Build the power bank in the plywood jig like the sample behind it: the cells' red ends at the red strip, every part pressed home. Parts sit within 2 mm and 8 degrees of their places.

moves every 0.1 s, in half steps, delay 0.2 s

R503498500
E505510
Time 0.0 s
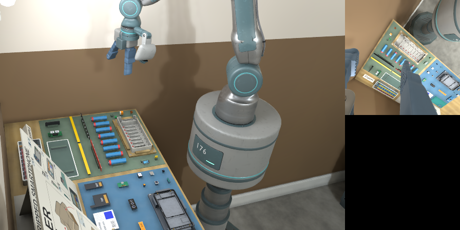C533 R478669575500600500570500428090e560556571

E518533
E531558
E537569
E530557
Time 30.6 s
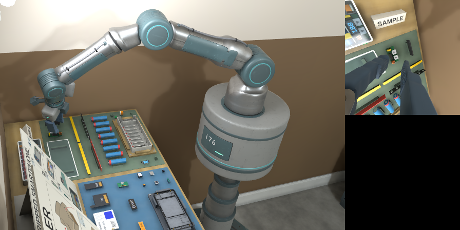C533 R418721558497591541537462585033e500615552

R484494495495570525500
R486494495499564523500
R490496496501550518500
R493496497501536514500
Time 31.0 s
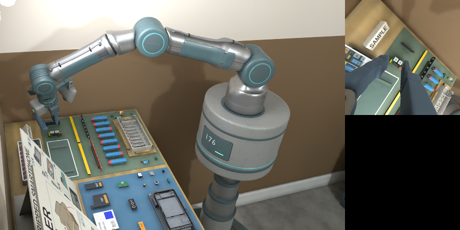C533 R414721557502592538580476555033e498623553

R497496498502524508500
R500496500501514505500
R503498499501506503500
hold
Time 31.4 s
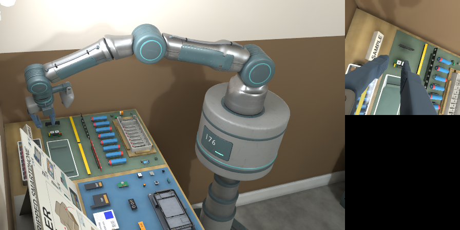C533 R412720556503592539590481538033e497627553

hold
R504496502
hold
hold
hold
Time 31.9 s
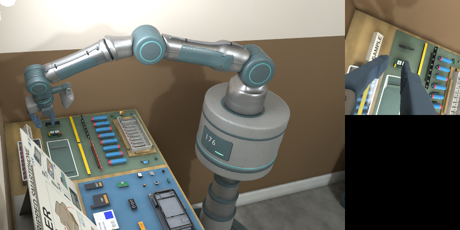C533 R412721556503592539591482537033e497627552

R515512516
R525526532
R527534535
R522532528
R513528515
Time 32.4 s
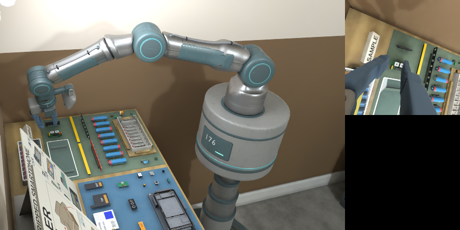C533 R414724559503592539591482537033e497625554

R506522505
R504514500
R504508502
hold
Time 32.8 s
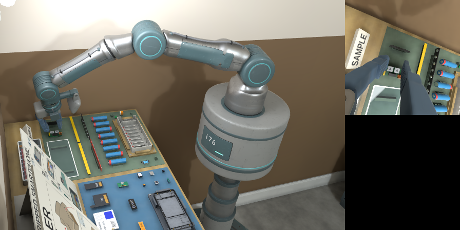C533 R416731563503592539591482537033e497625556

hold
R503496499500498500495
hold
hold
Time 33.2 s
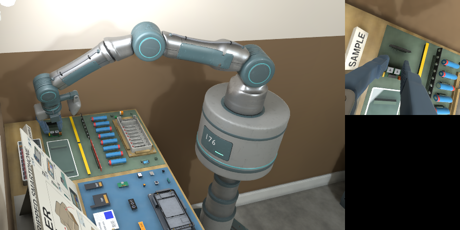C533 R416732563503592539591482537033e497626556

hold
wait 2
R504494500
R504490500
R503476499
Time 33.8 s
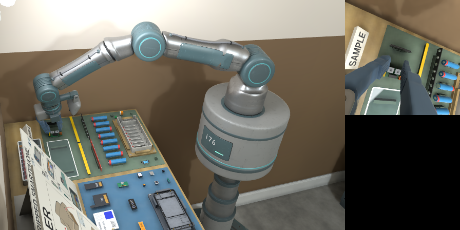C533 R416732563503592539591482538029e497626556

R503462499
R504454500
R508458502
R528470512502500501500
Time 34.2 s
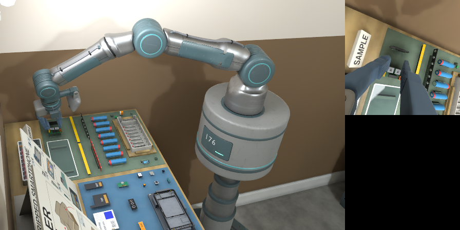C533 R416727563502592539591482538029e497623556

R553482524506500501500
R579486535512500504500
R594486540514500503500
R601486544514500503500
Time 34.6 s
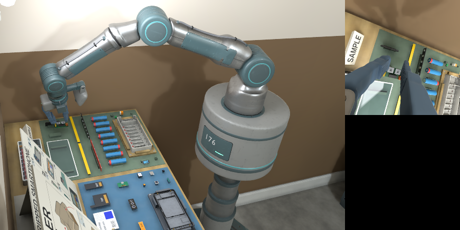C533 R426722568501590543591481537029e502608557

R600488546514500503500
R601490545514500503500
R601492545515500501500
R600494545515500501500
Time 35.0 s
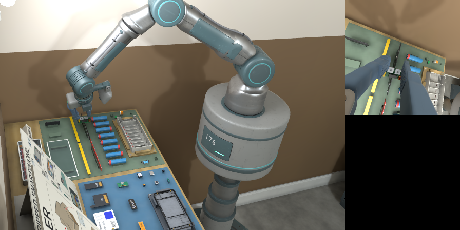C533 R447720577498586552591480536029e510592558

R601496544514502503500
R601496545514502503500
R599498544514500503500
R583500536512500502500
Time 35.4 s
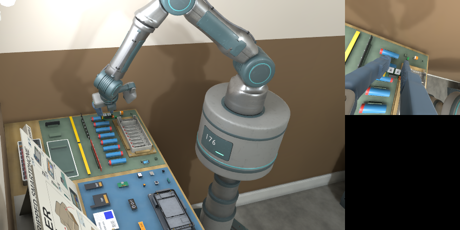C533 R466719586496581559592479534029e515586558

R563500527511500501500
R544498520509502500500
R532500513
R517506507
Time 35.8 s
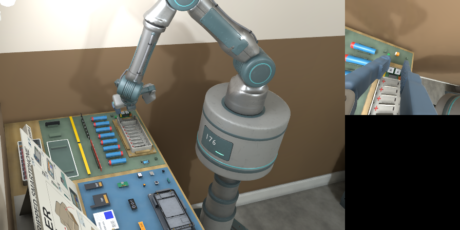C533 R483719594495575566592478532029e518582558

R506512501
R503508499
R503502499
hold
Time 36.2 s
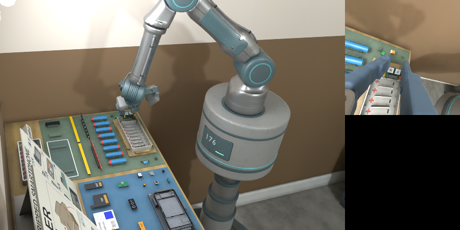C533 R484722594495574567592478531029e517583558

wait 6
R502506501503496502500
R500516500506494501500
R500518500506496501500
R502512501
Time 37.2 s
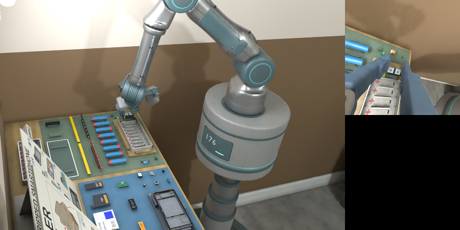C533 R484723595494573568592478533029e515585557

R503508502
R504504500
R503502499
hold
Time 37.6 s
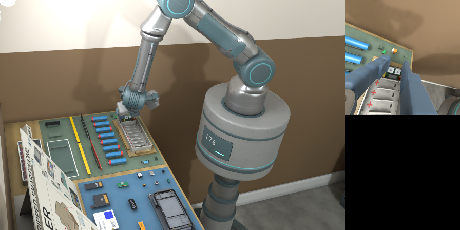C533 R484726595493572569592477533029e514588556

R501498498
R499498497
hold
hold
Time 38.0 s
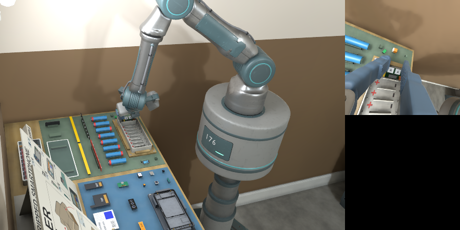C533 R484726594493572569592477533029e513588556

R504498500499500502500
R504498500497500505500
R504498500496500507500
R504500500497500505500
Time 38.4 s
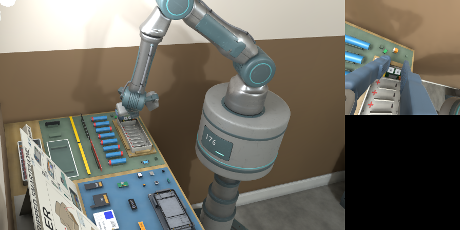C533 R484727594493572569592478533029e513588556

hold
hold
hold
R503496499502500501503
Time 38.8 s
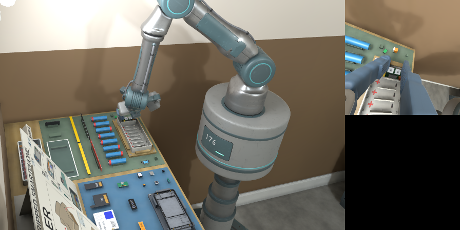C533 R484727594490573568592481533029e514588556

hold
R503492499
R503480502
R495476497495498504479
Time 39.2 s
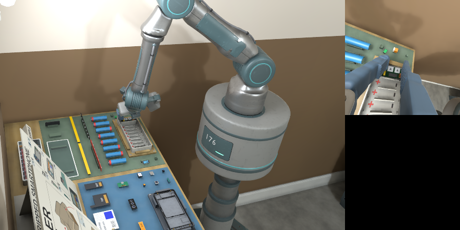C533 R484727594490573568592481533032e514587556

R482480487486496513500
R473484483481496517500
R470486480479496518500
R476488484483496516500
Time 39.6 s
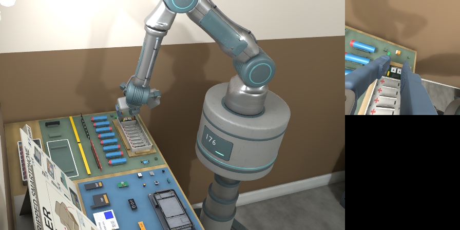C533 R481723592484576563593489536021e517583558

R490492493
hold
hold
hold
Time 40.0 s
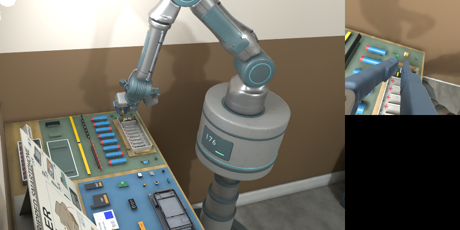C533 R477721590477580556592500538011e520579560

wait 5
R514514503
R521530506
R519532506
R511524505
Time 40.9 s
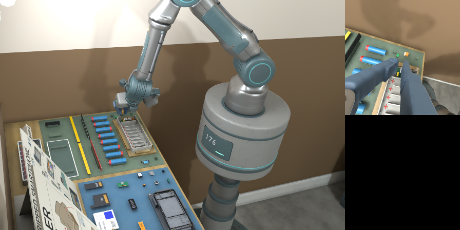C533 R479724590477580556592500538011e518581560

R505518504
R501518503
R501520503
R500526504
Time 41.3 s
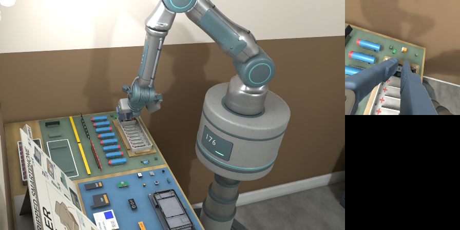C533 R480729591477580556592500538011e515584560

R498526506
hold
hold
R501508503
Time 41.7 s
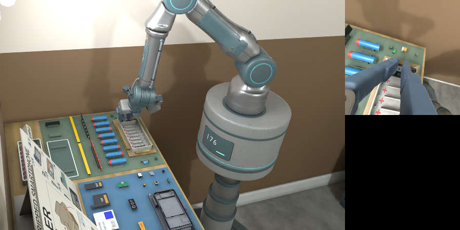C533 R480729591476579556592501538011e515585560

R503492499
R503484499
R502482496
R488490486499494502500
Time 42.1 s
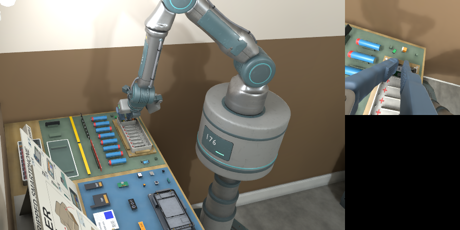C533 R480729591477580556592500538011e516584560

R474500474500490500500
R478502480
R494500493500498500500
R502500501
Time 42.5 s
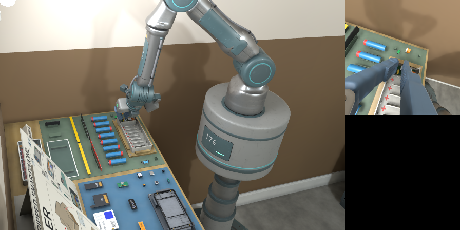C533 R476728588475580555591500542012e516584558

R504504502
hold
hold
R504502502500506500500
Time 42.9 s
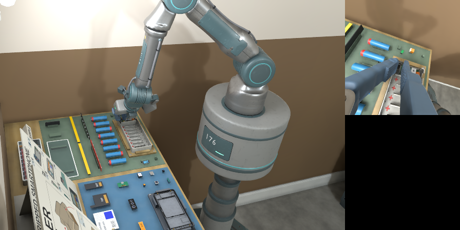C533 R476728587474580554590500543011e516584558

R504504502500510500500
R504510502
R503516503
R502522505
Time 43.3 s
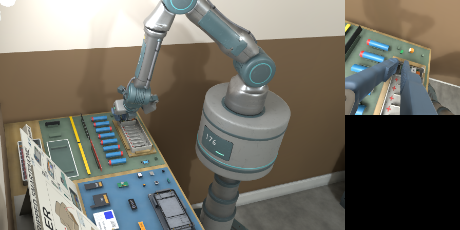C533 R476728588476580555592500539011e516585558

R501526507
hold
R501526507
hold
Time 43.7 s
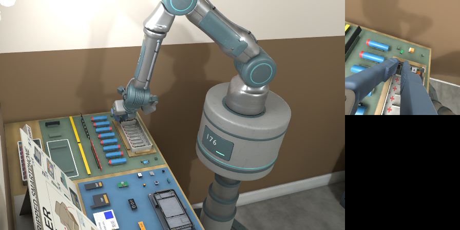C533 R476728588476579556592500539011e515585558

hold
R505508504
R506492502
R506484500
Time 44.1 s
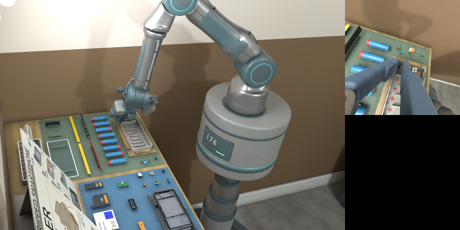C533 R475728587476579556592500539011e515585558

R506482500
R517486507
R526490515
R529490519
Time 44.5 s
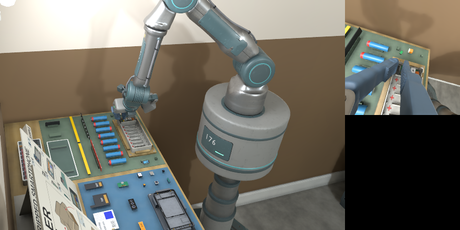C533 R476726588477580555592500539011e517583558

R528490516
R520494510
hold
hold
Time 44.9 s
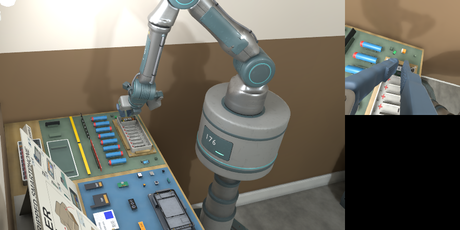C533 R481725591477580555592500539011e519580560

hold
hold
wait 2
R514500504508494506500
R523504507518488510500
